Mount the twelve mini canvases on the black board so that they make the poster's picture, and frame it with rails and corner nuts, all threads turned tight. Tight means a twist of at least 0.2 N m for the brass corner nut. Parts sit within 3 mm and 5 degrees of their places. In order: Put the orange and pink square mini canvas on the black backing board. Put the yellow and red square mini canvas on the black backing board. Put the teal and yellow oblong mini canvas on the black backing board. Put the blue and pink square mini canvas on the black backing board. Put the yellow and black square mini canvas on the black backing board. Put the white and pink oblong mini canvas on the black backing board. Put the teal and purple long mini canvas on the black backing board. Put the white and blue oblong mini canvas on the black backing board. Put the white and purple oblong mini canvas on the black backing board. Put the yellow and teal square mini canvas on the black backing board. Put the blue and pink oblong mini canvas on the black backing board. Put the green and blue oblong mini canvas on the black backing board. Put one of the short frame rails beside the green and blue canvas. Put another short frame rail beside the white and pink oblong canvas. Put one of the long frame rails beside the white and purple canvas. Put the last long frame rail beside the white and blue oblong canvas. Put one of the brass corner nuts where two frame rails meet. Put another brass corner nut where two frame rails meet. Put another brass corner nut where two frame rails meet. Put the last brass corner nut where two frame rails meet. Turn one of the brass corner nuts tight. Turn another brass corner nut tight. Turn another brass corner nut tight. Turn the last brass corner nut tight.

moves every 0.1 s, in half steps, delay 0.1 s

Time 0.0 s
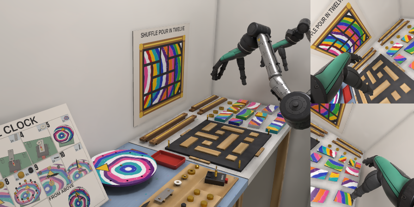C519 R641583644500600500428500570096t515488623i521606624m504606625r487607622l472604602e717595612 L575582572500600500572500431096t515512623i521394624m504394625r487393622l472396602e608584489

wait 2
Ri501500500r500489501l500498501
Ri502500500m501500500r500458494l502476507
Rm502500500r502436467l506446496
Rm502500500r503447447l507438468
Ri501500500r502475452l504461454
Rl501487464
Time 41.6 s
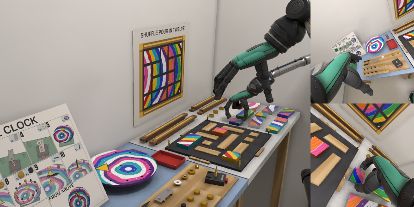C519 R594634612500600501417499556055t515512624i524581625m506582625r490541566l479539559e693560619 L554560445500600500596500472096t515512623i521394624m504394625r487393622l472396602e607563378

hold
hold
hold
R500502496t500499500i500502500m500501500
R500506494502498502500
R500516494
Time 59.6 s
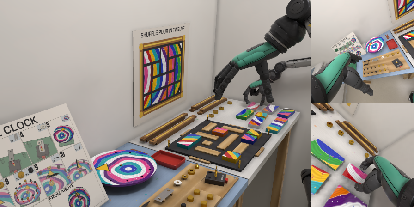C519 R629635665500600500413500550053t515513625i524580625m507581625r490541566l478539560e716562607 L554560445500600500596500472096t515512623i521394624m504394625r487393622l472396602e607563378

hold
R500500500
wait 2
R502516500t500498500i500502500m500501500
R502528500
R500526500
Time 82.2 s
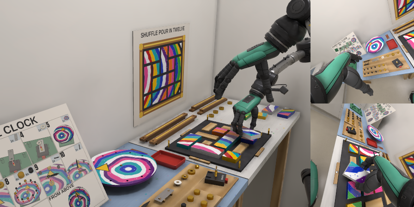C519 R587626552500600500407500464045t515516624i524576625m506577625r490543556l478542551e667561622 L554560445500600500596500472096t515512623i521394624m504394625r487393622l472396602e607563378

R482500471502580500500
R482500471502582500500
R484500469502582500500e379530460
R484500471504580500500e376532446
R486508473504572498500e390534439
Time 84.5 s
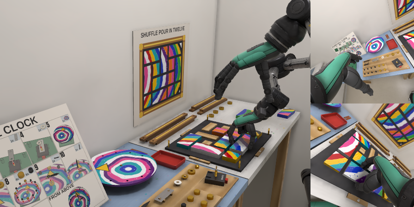C519 R582634541500600503417499556047t516515625i524577625m506577625r490543556l478542551e630576606 L554560445500600500596500472096t515512623i521394624m504394625r487393622l472396602e607563378

R500488500t500498500i500502500m500502499
R500484500i500503500m500502500
R500476500i500502500m500502500r500499501l500500501
R498468502r500498504l501499503
R498460502t499500500l500499503
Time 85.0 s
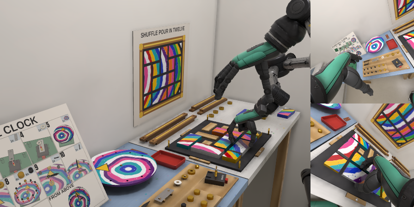C519 R582630541500600502417499556052t516513625i524580625m506580625r490543556l478542551e630574607 L554560445500600500596500472096t515512623i521394624m504394625r487393622l472396602e607563378

R498454502m500501500r500498507l501498505
R500468500l500499503e494482500
Rr500500504l500500503
Rr500500502l500500502
Rr500500502
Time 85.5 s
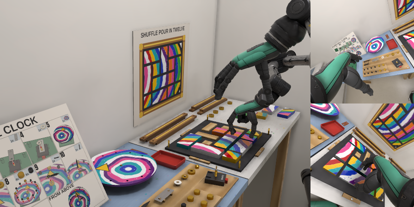C519 R581623541500600502417499556053t515513625i524580625m506581625r490541564l478540557e629571607 L554560445500600500596500472096t515512623i521394624m504394625r487393622l472396602e607563378

R500498500 L500498500
R500486500l500500501e514528495 L502486500e502490500
R500468500r500500501e531550488 L504470500e508468497
R500454500502500502500e542552479 L504452500e517442493
R502452500e542540473 L502448500e519432491
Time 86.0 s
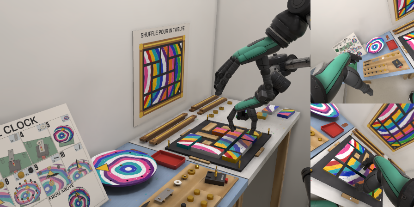C519 R581617541501600503417499556053t515513625i524580625m506581625r490540566l478540558e634578605 L554554445500600500596500472096t515512623i521394624m504394625r487393622l472396602e609556377

R502456500l501499501e543534467 L500452500e514438495
R500468500e543536465 L498468502e512452495
Re539548463 L496486502e508474497
Re524540474
R498502500500500500500
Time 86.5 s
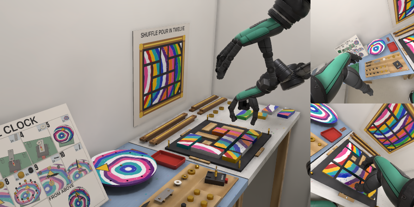C519 R582611541501600503417499556053t515513625i524580625m506581625r490540566l479539559e644588597 L554547445500600500596500472096t515512623i521394624m504394625r487393622l472396602e611546376

R498498500
hold
hold
R500502506
R494510524500502500500
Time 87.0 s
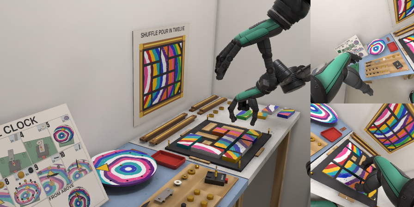C519 R581611542501600503417499556053t515513625i524580625m506581625r490540566l479539559e644588597 L554547445500600500596500472096t515512623i521394624m504394625r487393622l472396602e611546376

R488520551498502500500e531476539
R486528575498504500500e546458556
R487528587498504502500e553450560
R491524584496504502500e552452550
R497516566496504502500e543464537
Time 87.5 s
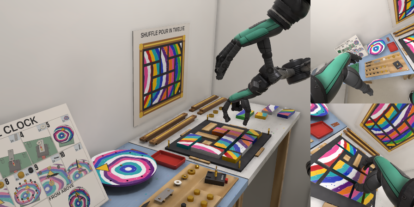C519 R578618559501600501419500558053t515513625i524580625m506581625r490540566l479539559e655579609 L554547446500600500596500472096t515512623i521394624m504394625r487393622l472396602e611546376

R499506538e525478520
Re508492505
hold
hold
hold
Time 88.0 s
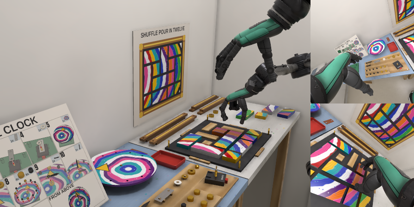C519 R578618564500600500419500559053t515513625i524580625m506581625r490540566l479539559e658576611 L554547445500600500596500472096t515512623i521394624m504394625r487393622l472396602e611546376

R500498500e502510496
Re509532485
Re516550473
Re521560466
R500500500e521562460
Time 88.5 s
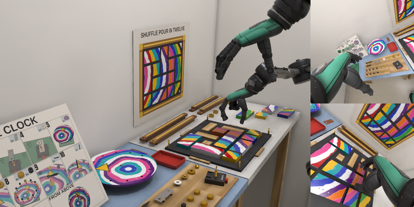C519 R578618564500600500419500559053t515513625i524580625m506581625r490540566l479539559e661585607 L554547445500600500596500472096t515512623i521394624m504394625r487393622l472396602e611546376

Re520562453
Re520562447
R498498500e519562441
R500498502e517556439
Re511536459
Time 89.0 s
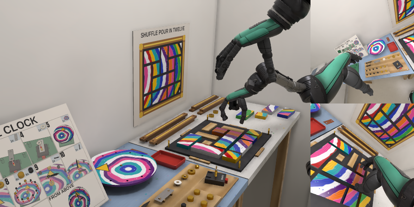C519 R578618564500600499419501559053t515513625i524580625m506581625r490540566l479539559e666600593 L554547445500600500596500472096t515512623i521394624m504394625r487393622l472396602e611546376

hold
R500500500
hold
hold
R526502532t500498500i500502500m500502500
R551506568
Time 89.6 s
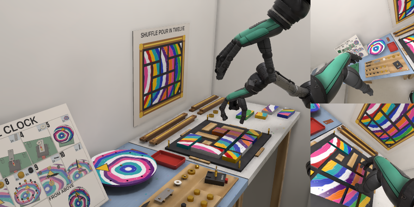C519 R578618564500600499419501559053t515513625i524580625m506581625r490540566l479539559e669601593 L554547445500600500596500472096t515512623i521394624m504394625r487393622l472396602e611546376

R575508598500502500500
R584508609
R586508609e637416539
R580506603e633444496
R580508605502500500500e626468460
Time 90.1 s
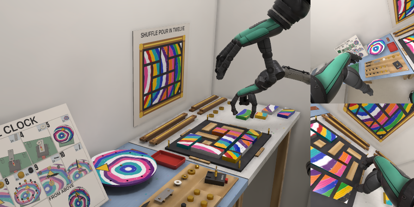C519 R598621589500600499420500559056t515511625i524582625m506583625r490540566l479539559e701585602 L554547446500600500596500472096t515512623i521394624m504394625r487393622l472396602e612546376

R585510613e615480441
R589510619e599480438
R591508621e581480440
R589508619502502500500e562478451
R589508619e544490455
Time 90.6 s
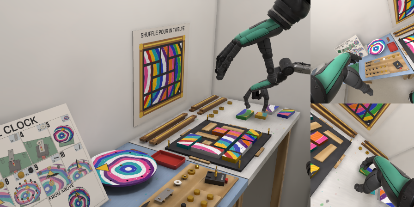C519 R619623618500600499419500559056t515511625i524582625m506583625r490540566l479539559e725580588 L554547445500600500596500472096t515512623i521394624m504394625r487393622l472396602e612546376

R587510617502502498500e525508460
R587510615502502498500e514506473
R585512613e503512482
R584520609502502500500e493518491
R562538579e490518495
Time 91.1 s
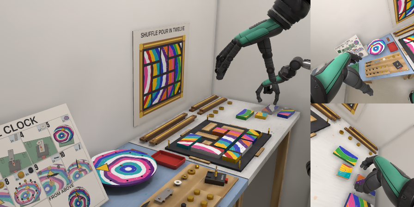C519 R642626647500600499420500560056t515511625i524582625m506583625r490540566l479539559e728582581 L554547445500600500596500472096t515512623i521394624m504394625r487393622l472396602e612546376

R533554543
R511544515
hold
R500504498
hold
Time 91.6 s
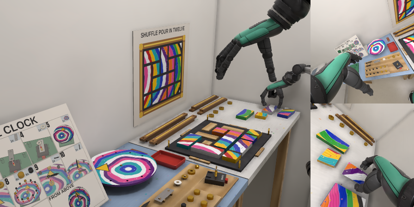C519 R648635656499600500420500560056t515511625i524582625m506583625r490540566l479539559e726584581 L554547445500600500596500472096t515512623i521394624m504394625r487393622l472396602e611546376

hold
hold
R498502500
R496506500500498498500
R496516500
R498526500
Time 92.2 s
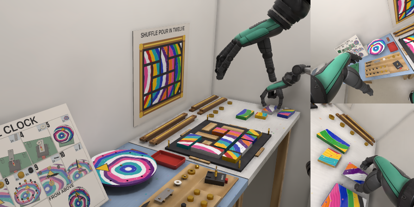C519 R648636655500600500420500560056t515511625i524582625m506583625r490540566l479539559e726584582 L554547445500600500596500472096t515512623i521394624m504394625r487393622l472396602e611546376

R500522500
hold
R500500500
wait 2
R500500500t500505500i500495500m500495500
hold
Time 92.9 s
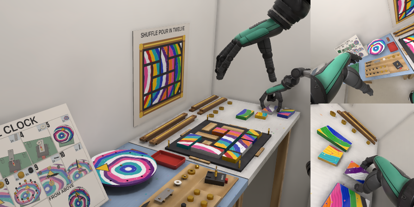C519 R647639655500600500420500559056t515511625i524582625m506582625r490540566l479539559e725585581 L554547445500600500596500472096t515512623i521394624m504394625r487393622l472396602e611546376

Rt500505500i500495500
Rt500504500i500495500m500495500
Rt500499500i500500501
Rt500502500m500499500
Rt501508499i500498500m500499500r500500498l500500499
Rt501515498i499494499m500496499r500500497l500500497
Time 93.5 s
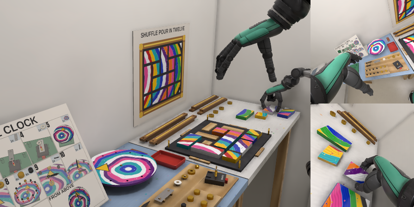C519 R647639655500600500420500559048t515515625i524578626m506577625r490540566l479539559e725585581 L554547445500600500596500472096t515512623i521394624m504394625r487393622l472396602e611546376

Rt501515497i499493498m500494498l501500497e504492502
Rt501515498i499491499m500491498r500500497e511478511
Ri500491499r500500497l501501498e515466517
R500492500t500515498l500500498
R496462498500502500500r500500497l500500498
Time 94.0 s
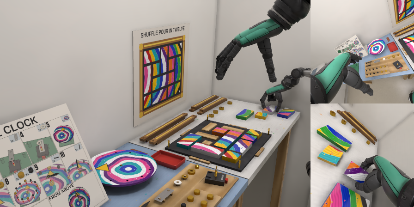C519 R647639655500600500420500559045t515516624i524576626m506576625r490540561l479540555e728580584 L554547445500600500596500472096t515512623i521394624m504394625r487393622l472396602e612546376

R484438495500510500500i499493499r500500497l500500498e496512494
R453434486500530500500e476532500
R421448478500552500500r500501497l500501498
R398472470500568500500
R388492465500576500500
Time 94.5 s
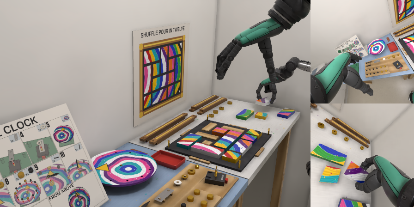C519 R634626651500600500443501582045t515516624i524576626m507576625r491541557l479540552e720587586 L554547445500600500596500472096t515512623i521394624m504394625r487393622l472396602e612546376

R383500461500580500500
R383500457500580500500t502516498r499501499l500501499
R384500449500576500500
R386500443502572500500e339524529
R391500435502566500500r500502499
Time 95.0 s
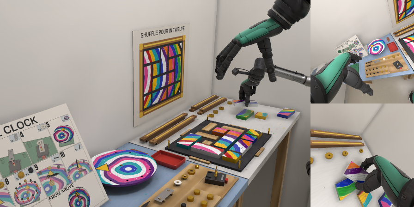C519 R605626639500600500508500600045t515516625i524576626m507576625r490542556l478541551e686595599 L554547446500600500596500472096t515512623i521394624m504394625r487393622l472396602e612546376

R391498429500556500500e348504500
R407494435498534502500e394444544
R453496462500522500500e448404576
R487502483498516500500e476426554
R489506481496512500500e474458524
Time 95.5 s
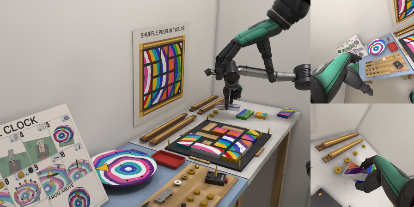C519 R587626627501600502540498592045t515516625i524576626m507576625r490543556l478541551e662584607 L554547445500600500596500472096t515512623i521394624m504394625r487393622l472396602e612546376

R478502474496510502500e467464515
R476500474498510500500e465462513
R476500476498510500500e463466509
R474498472498510500500e460468503
R458500445498514500500e434460495
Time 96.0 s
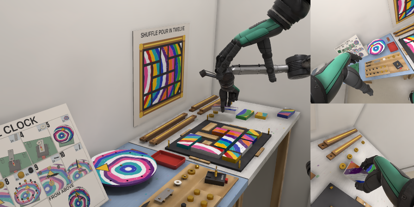C519 R581626621501600501548499588045t515516625i524576626m507576625r490543556l478541551e653576610 L554547445500600500596500472096t515512623i521394624m504394625r487393622l472396602e612546376

R439500411498518500500e405450481
R431500386498514500500e394454466
R435498379500508500500e403464452
R440500375e412476441 Le498504502
R444498375e417480431
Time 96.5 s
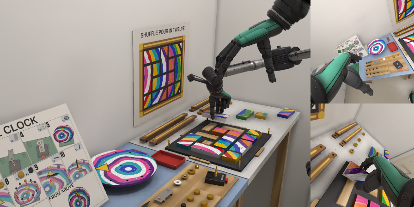C519 R565626594500600501556499583045t516516625i524576626m507576625r490543556l478541551e629566600 L554547445500600500596500472096t515512623i521394624m504394625r487393622l472396602e612546376

R445502377t500516497e424486424
R447504383498500502500e432496416
R461522415e453510428
R480540452e476518452
R495536484
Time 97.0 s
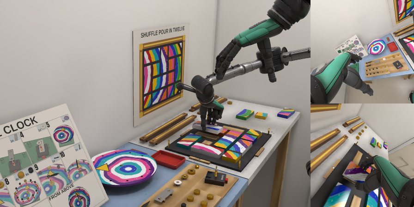C519 R554631569500600500556500583045t515516624i524576626m507576625r490543556l478541551e614566582 L554547445500600500596500472096t515512623i521394624m504394625r487393622l472396602e612546376

R500516496
R500502502
hold
hold
R500500500
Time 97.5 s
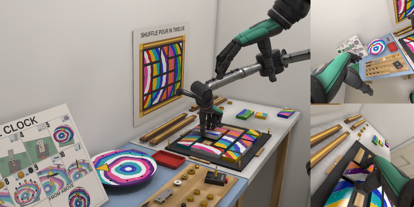C519 R554633569500600500556500583045t515516624i524576626m507576625r490543556l478541551e614567581 L554547445500600500596500472096t515512623i521394624m504394625r487393622l472396602e612546376

hold
hold
R502504502498502498500
R502508502494502496500
R502508502
R500506500
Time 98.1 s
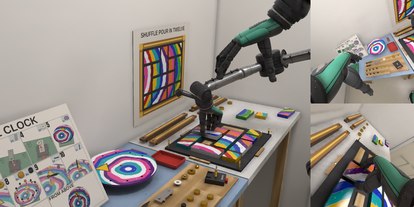C519 R554634569502600498557501582045t515516624i524576626m507576625r490543556l478541551e614567581 L554547445500600500596500472096t515512623i521394624m504394625r487393622l472396602e612546376

hold
hold
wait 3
R502502502t501510499i500496499m500496499
R504500502t500502500i500499500m500499500
R502496502t500499500i500501500m500501500
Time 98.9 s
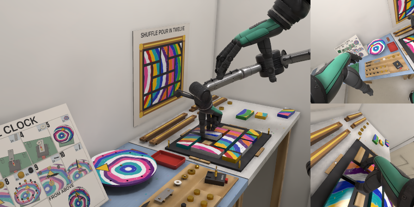C519 R554634569502600498557501582045t515515624i524576625m507576625r490543556l478541551e614568581 L554547445500600500596500472096t515512623i521394624m504394625r487393622l472396602e612546376

R502494502t500499500i500502500m500502500
R502488502t500499500i500503500m500503500
R502482502t500498500i500503500m500504500
R511468509i500503500
R526458522r500499502l500499502e519478544
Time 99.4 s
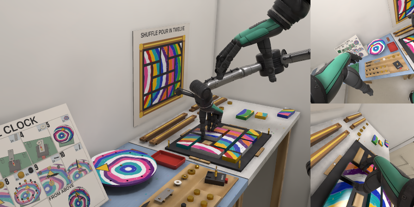C519 R554631570502600497557501582052t515513625i524579626m507579625r490543556l478541551e615566583 L554547445500600500596500472096t515512623i521394624m504394625r487393622l472396602e611546376

R554468548500498500500r500498506l501498505e540470575
R583486573502496500500t500501500r500498504l500499504e561454595
R600498586r500497504e578454600
R603498588500498498500m500501500r500498504l500500502e589464589
R604500586500496498500e598478578
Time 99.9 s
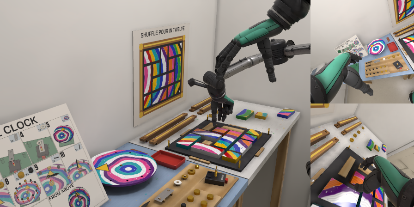C519 R572626585500600499555501583053t515512625i524581625m507580625r490540561l478540555e631557605 L554547446500600500596500472096t515512623i521394624m504394625r487393622l472396602e612546376

R602498586e607480569
R602498586502496500500r500500502l500500502e614480559
R602498586502496500500e615480547
R602498586r500501501e616480535
R600498586500496498500r500501501l501500501e620478526
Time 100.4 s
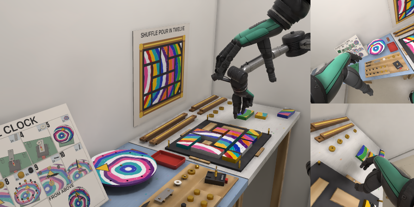C519 R598626607500600500552500585053t515513625i524581625m507581625r490539565l478540558e660552619 L554547445500600500596500472096t515512623i521394624m504394625r487393622l472396602e612546376

R600498586500496500500e623480514
R600498584502496500500
R598506582l500499501
R588516575502496500500
R560536551
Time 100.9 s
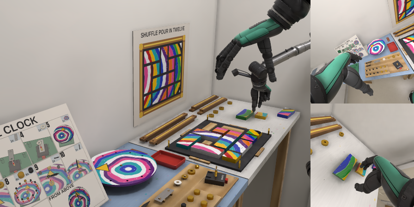C519 R623627629500600500549500587053t515513625i524581625m507581625r490540566l479539559e690547620 L554547445500600500596500472096t515512623i521394624m504394625r487393622l472396602e612546376

R528546524
R508536507
R500516500
hold
hold
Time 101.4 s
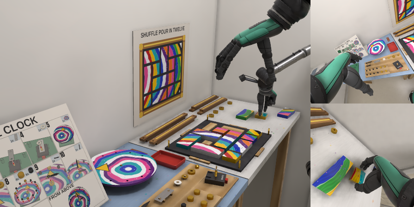C519 R629635634500600500548500588053t515513625i524581625m507581625r490540566l479539560e691547620 L554547445500600500596500472096t515512623i521394624m504394625r487393622l472396602e612546376

hold
hold
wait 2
R500514500t500498500i500502500m500501500
R500526502
R500524502
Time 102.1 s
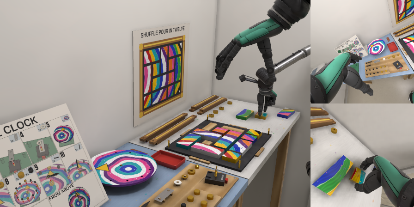C519 R629636634500600501549500587055t515512625i524582626m507582625r490540566l479539560e690547620 L554547445500600500596500472096t515512623i521394624m504394625r487393622l472396602e612546376

hold
R500502500
hold
hold
Rt500505500i500495500m500495500
hold
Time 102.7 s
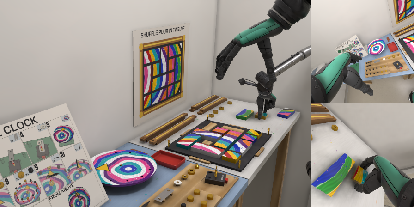C519 R629639634500600501548500588055t515511625i524582626m507581625r490540566l479539560e689548620 L554547445500600500596500472096t515512623i521394624m504394625r487393622l472396602e612546376

Rt500505500i500495500
Rt500504500i500495500m500495500
Rt500499500i500495500m500500501
Rt500503500i500499500m500499500
Rt501510499i499497499m500498499r500500498l500501498
Rt501516498i499495499m499494498r500500497l501500497
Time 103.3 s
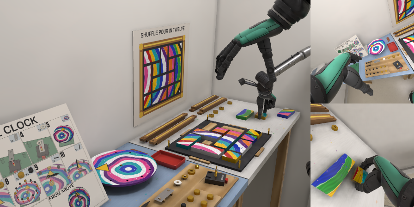C519 R629639634500600501548500587048t515514625i524577626m507577625r490540566l479539560e689548620 L554547445500600500596500472096t515512623i521394624m504394625r487393622l472396602e612546376

R498482498i499494499l501501497
R496452496502498500500t501515497i499492499m500492498r500500497l501501497
R479436480502488500500i500491499r500500497
R454442450500474500500l500500498
R428460424498462500500r500500497l500500498
